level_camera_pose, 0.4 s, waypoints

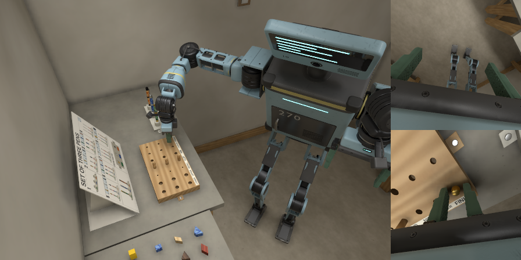R -148 941 951, 0 100 0, -1 0 100, 26. L 395 576 444, 0 100 0, -85 0 53, 110. Base. Camera 988, -1 68 73, 100 2 0
R463735488500600500499500600026 L599644361500600500415500553110 B500500500

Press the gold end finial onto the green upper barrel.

R463735488500600500500500600003 L599644361500600500415500552110 B500499500
